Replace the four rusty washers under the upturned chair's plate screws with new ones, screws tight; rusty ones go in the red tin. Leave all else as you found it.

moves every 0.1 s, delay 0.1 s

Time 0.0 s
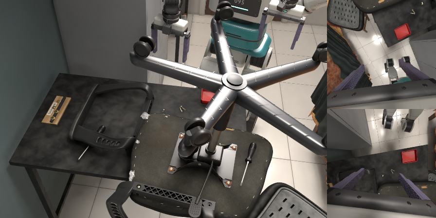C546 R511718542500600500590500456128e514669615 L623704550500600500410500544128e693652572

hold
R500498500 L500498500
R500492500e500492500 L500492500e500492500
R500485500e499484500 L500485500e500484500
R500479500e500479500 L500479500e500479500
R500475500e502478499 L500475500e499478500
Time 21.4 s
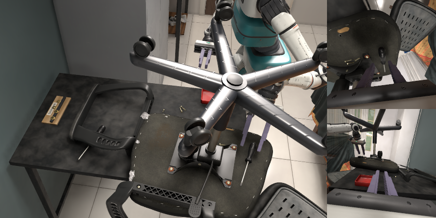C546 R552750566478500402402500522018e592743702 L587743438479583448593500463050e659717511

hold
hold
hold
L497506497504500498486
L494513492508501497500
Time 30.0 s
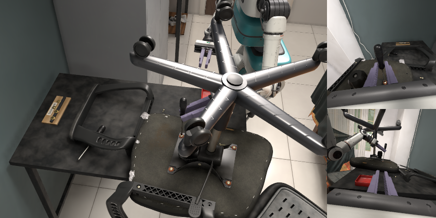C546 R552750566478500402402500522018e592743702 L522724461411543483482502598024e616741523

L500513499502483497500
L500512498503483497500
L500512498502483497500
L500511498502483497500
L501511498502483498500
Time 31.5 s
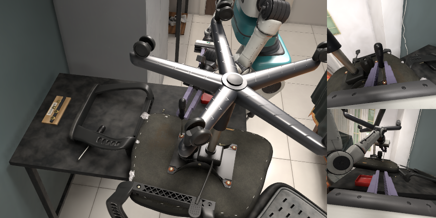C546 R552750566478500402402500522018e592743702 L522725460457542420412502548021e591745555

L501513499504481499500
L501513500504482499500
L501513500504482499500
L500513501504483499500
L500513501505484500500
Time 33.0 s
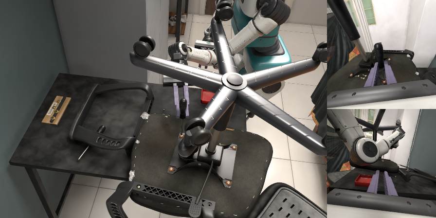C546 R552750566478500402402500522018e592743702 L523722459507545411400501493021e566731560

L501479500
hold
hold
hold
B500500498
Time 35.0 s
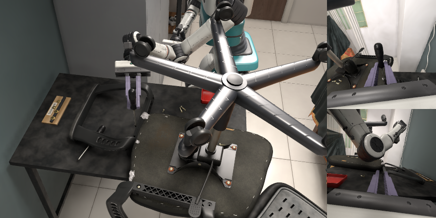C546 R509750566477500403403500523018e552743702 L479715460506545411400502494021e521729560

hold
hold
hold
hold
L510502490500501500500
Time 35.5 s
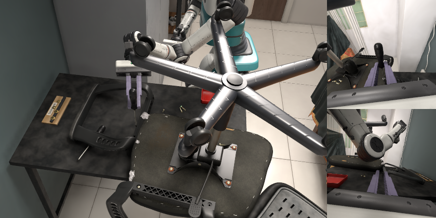C546 R510750566476500403403500524018e553743702 L480715460506545411400501494021e522729560

L520504480499503500500
L527505473499504500500
L529506470499504500500
L530506469499504500500
L531506469498504500500
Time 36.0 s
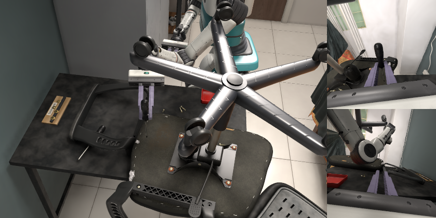C546 R510750566477500403403500523018e553743702 L492717448500544410400501501021e527734555

L531506470498504500500
L530506470499504500500
L530506470499504500500
L530506470499504500500
L524505476499504500500
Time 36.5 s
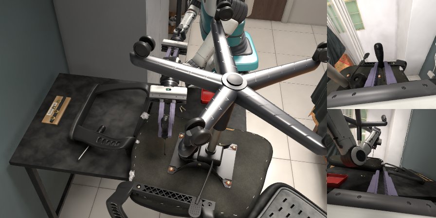C546 R510750566477500403403500523018e553743702 L511721429492542410400501510021e541741543

L517503484
L509501492
hold
L500500500
hold
L499500500
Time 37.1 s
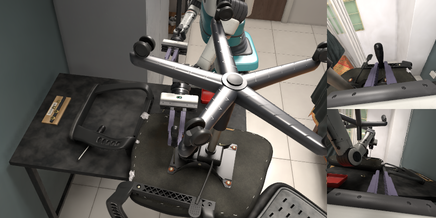C546 R510750566476500403403500524018e553743702 L515722425490542410401501512021e544741540

L497501496503500500500
L495502493506500501500
L496503493
L498502494
L499502496
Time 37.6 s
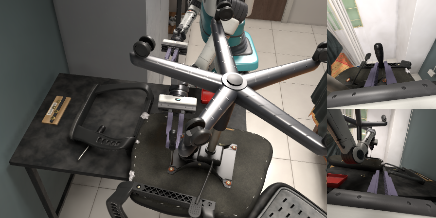C546 R510750566476500403403500524018e553743702 L514723422490546412401500511021e541739536

L500503496
L500503495
L499502496
L499503499
L500504501
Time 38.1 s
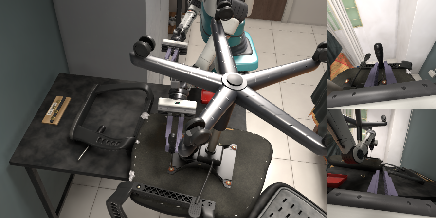C546 R510750566476500403403500524018e553743702 L513725420490546412401500512021e541739536

hold
L500502501501500500500
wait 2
L500505500
L500510500502501500500
L500513500503497500500
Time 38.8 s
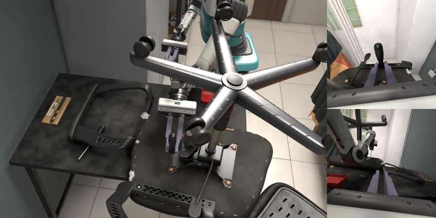C546 R510750567476500403403500524018e553743702 L513725420489546412401499512021e542739536

L500513500503490499500
L499513500503485499500
L500514500504483500500
L500514500504483501500
L500514500504483501500
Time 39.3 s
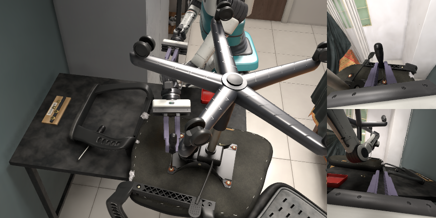C546 R510750567476500403403500524018e553743702 L514725420509545411400499490021e533735538

L500514500504482501500
L500514501504481501500
L500514501503481501500
L500514501503481502500
L500514501504482503500
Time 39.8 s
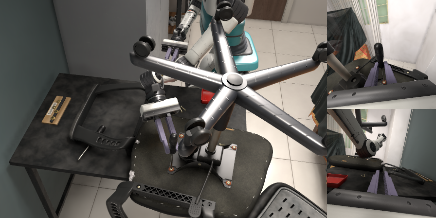C546 R510750567476500403403500524018e553743702 L515725420536544418408500460021e524726533

L499514501504482503500
L498514501503483502500
L498514501503484503500
L498514500503488503500
hold
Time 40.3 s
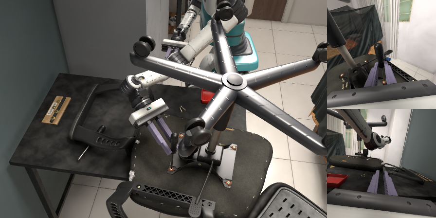C546 R510750567476500403403500524018e553743702 L515725421560544434427499432021e517713523

hold
hold
L497502500
L496491500503501502500
L495488499504506497500
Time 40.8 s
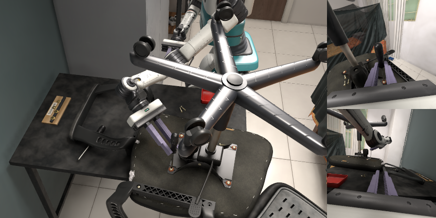C546 R510750567476500403403500524018e553743702 L515725421561545436428499431021e517712523

L494490499504511492500
L492497498504515488500
L490499497505517485500
L490498497505517484500
L489499498505517485500
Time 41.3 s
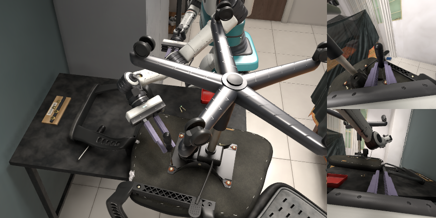C546 R510750566476500403403500524018e552743702 L510721419552542426415521452021e519718527

L489500498506517486500
L490501499506517485500
L490502499506517485500
L490503499506518485500
L490504500506518485500
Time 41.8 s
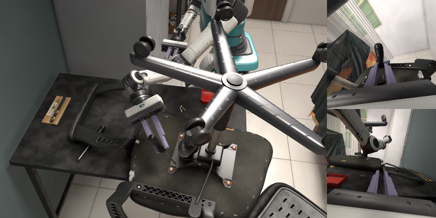C546 R510750566476500403403500524018e552743702 L505722419537538415414549485021e523725531

L491504501506517485500
L491504501505517485500
L492505501505517485500
L493506502505517485500
L493505502505517485500
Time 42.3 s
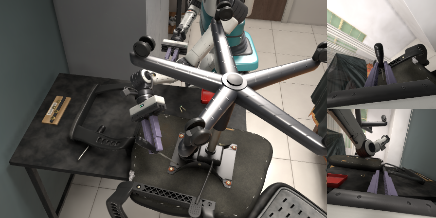C546 R510750566476500403403500524018e553743702 L500724419521540410430570515021e527729533

L493505503505517484500
L494506504505517484500
L495506504505517485500
L496506504504517485500
L496507504504518484500
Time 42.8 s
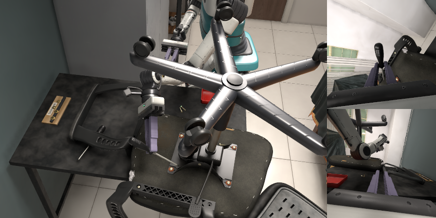C546 R510750566477500403403500523018e553743702 L496727421502546411466584543021e535735533

L496508505504518484500
L498507506504517484500
L499507506503517484500
L499508507503517484500
L500507507503517484500
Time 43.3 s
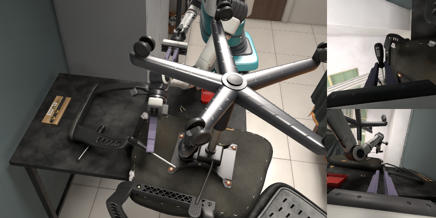C546 R510750566477500403403500523018e553743702 L495731424489553416504585553021e542737529

L501507507504517484500
L502507507503517484500e511499489
L502508508503517484500
L502508508503517484500
L503508508503517484500
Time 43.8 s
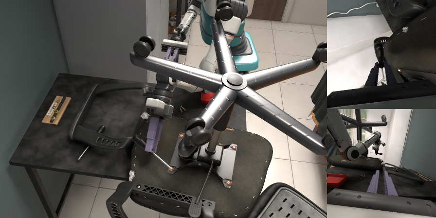C546 R510750566476500403403500524018e553743702 L495736428480564426550572548021e551737522

L504508508503517484500
L504508509503517484500
L504508509504517484500
L505508508504517484500
L505508508503517484500
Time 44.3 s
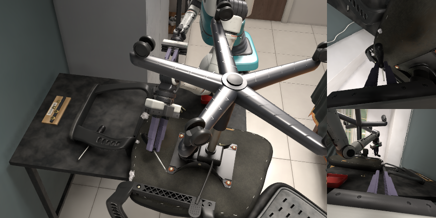C546 R510750566476500403403500524018e553743702 L498740433479575437583548530021e558734514

L504508509503517485500e507494489
L504509509504518485500e506494489
L504510508504518485500e506493488
L505509508504518486500
L504509508504518486500
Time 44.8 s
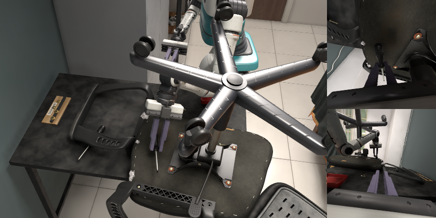C546 R510750566477500403403500523018e552743702 L500746438484584449598519501021e562731507

L503510507504517486500
L502508506503514489500
L501506504502511492500
L501503502501506496500
hold
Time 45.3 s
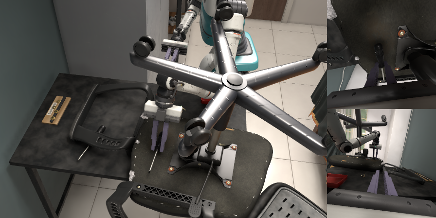C546 R510750566476500403403500524018e552743702 L501750441489590457597500476021e564727503

hold
hold
L499501500
L499503500
L499505500
L500505500500499500500
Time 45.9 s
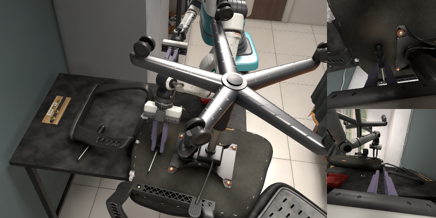C546 R510750566476500403403500524018e552743702 L501750441489590458597500474021e564727503

L500504500
L500503500
hold
hold
hold
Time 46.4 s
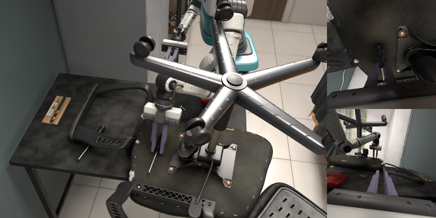C546 R510750566476500403403500524018e552743702 L501752441489590458597500475021e564728504

L500500500500500500500
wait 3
R499508514504501503500 L500500500500500500523
R499516529507501506500
R499521539509501508500
R499523544511501509500 L500499500
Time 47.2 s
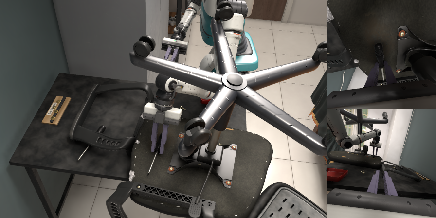C546 R510754575475505403403493524018e554740711 L501752441490590458597500475023e564728503

R500522547513501511500 L500495500
R501521549513500511500 L500490500
R502519549513499510500 L500485500
R504518549514499510500 L500481500
R505516550514498510500 L500477501
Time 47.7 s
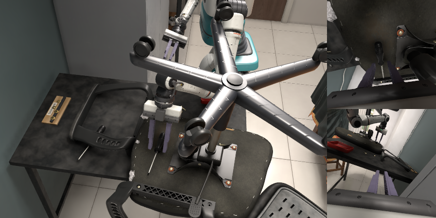C546 R510765599472522406407470521018e558729728 L501748441489590458597500475044e563726502

R506513550514497510500 L500475501
R508511550514497509500 L500484500
R509510550515496508500 L500495499
R510509550515495508500
R511507550515495507500 L500500500
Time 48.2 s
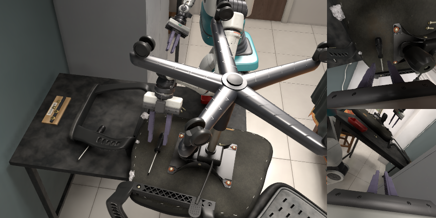C546 R514773630472544415414448502018e565706747 L501739441490590458597500475044e561722499

R513506551516495506500
R513505552516495504500
R514506551515496501500
R514506551514497499500
R514508552513499496500
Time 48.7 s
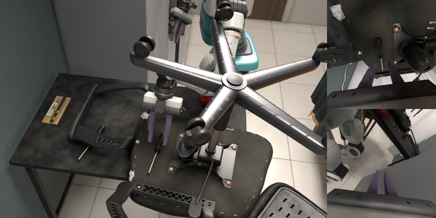C546 R521776658475565428419445478018e566679754 L501739441490590458597500475044e561722499

R514510552512502493500
R512514548510506490500
R510516544507510488500
R509518538505512488500
R507520532503513489500
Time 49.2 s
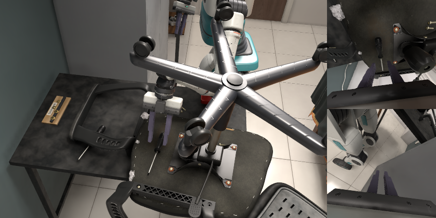C546 R527783685481581444409464479018e565665754 L501739441490590458597500475044e561722499

R507522528502514489500
R506524525502515490500
R507527523502515490500
R508530522502515490500
R511535522502515491500
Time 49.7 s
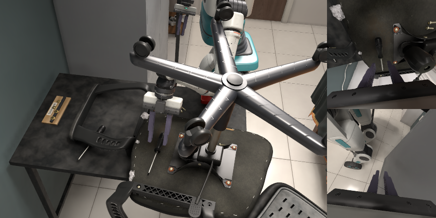C546 R530796699483586452401483504018e566672755 L501739441490590458597500475044e561722499

R514540522503515492500
R516544520504513493500
R519545518505511495500
R522545515506508496500
R525545512507506497500
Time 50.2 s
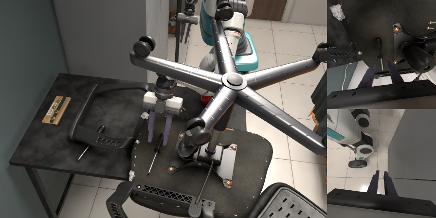C546 R539820709484591462404495527018e570690753 L501739441490590458597500475044e561722499

R525545507507504499500
R529544503506502499500
R530542498506501499500
R530539494505501500500
R523531492504500500500
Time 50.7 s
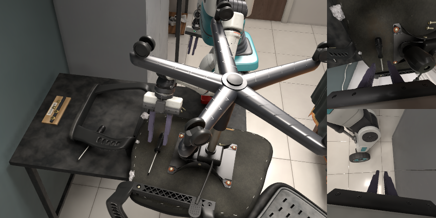C546 R554844710485595473405494532018e572709745 L501739441490590458597500475044e561722499

R519522492503500500500
R507511496
hold
R501500501
hold
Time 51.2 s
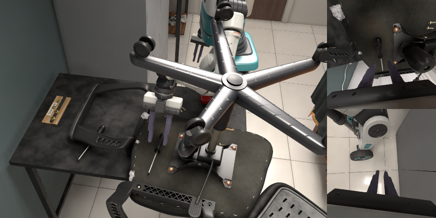C546 R560851707484596476406492532018e573714742 L501739441490590458597500475044e561722499

B500500499
B500500489
B500500472
L499500501 B500500459
B500500458
R500500500 B500500469
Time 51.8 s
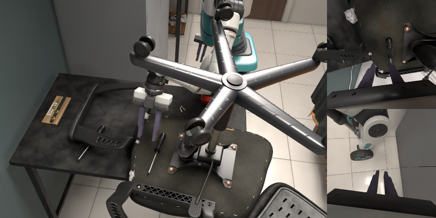C546 R568851709482596477409492540018e586714743 L485739449486590459594500466044e549722502

B502500486
L501500499 B511500494
B526500491
B539499483
B546499479
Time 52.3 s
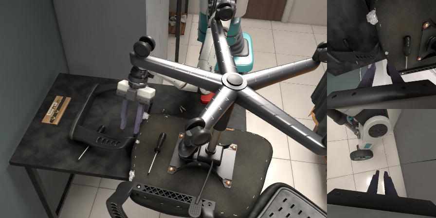C546 R567851711480596479412492546018e583714744 L468739456483590460592500461044e533722505

B544499480
R500500500 B533500485
B516500492
L502498499500500501500
hold
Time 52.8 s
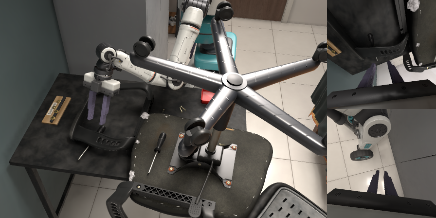C546 R554852714480596480414493551018e574714745 L442739466482590461590499456044e513722510

hold
hold
L500501500
hold
hold
L489502500501495503482
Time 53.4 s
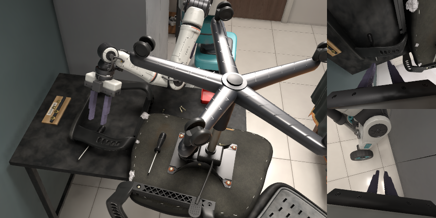C546 R555851714479596480414492551018e575714745 L443739465481590461590500456044e514722510

L478505500502490507500
L471507501503487509500
L469507504504486510500
L469505507504486510500
L470505510505486510500
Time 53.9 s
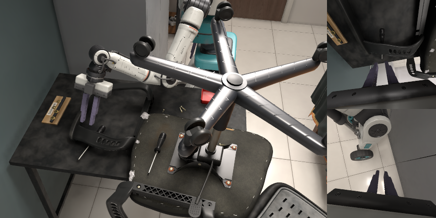C546 R555851714480596480414492551018e575714745 L430742466477589461596515476026e504722515

L471505512507486509500e478500518
L473505514508486509500
L474505517508486509500
L475505518508486508500
L476505520509486507500
